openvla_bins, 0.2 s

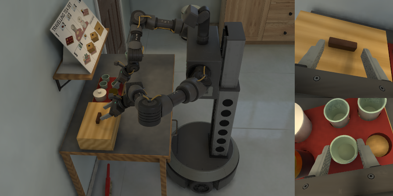R -208 -93 1980, -59 54 60, 10 -68 72, 50. L -235 80 1654, -78 40 48, 10 -68 72, 72. Base. Camera 2083, -6 -73 -68

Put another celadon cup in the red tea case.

128 127 128 128 128 128 146 128 128 128 128 128 128 167 128 128 128
